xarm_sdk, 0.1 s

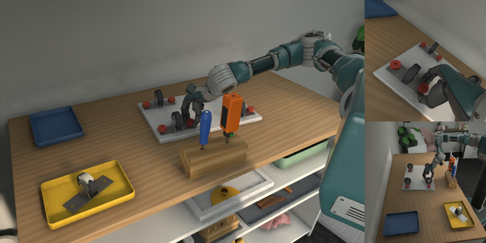R 549 -212 36, 4 10 -99, 92 -40 0, 32, tips 15 23 124, 23 70 125, 6 70 126, -10 40 66, -22 40 59. Base. Camera 129 501 557, 46 -71 -54, -83 -55 3
arm.set_servo_cartesian([549.3, -211.7, 36.2, -179.8, -6.0, 66.5])
arm.set_gripper_position(284)
arm.move_thumb(15.2, 23.3, 124.3)
arm.move_index(23.5, 70.3, 125.3)
arm.move_middle(6.0, 70.4, 125.6)
arm.move_ring(-10.0, 40.0, 65.8)
arm.move_little(-21.6, 39.6, 59.2)
base.move(0.0, 0.0, 0.0)

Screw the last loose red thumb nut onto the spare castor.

arm.set_servo_cartesian([549.8, -212.3, 36.0, -179.8, -5.7, 65.5])
arm.set_gripper_position(216)
arm.move_thumb(15.2, 29.8, 124.3)
arm.move_index(23.5, 64.8, 125.3)
arm.move_middle(6.0, 65.4, 125.6)
arm.move_ring(-10.4, 40.0, 65.5)
arm.move_little(-21.4, 39.6, 59.0)
base.move(0.1, 0.0, 0.0)
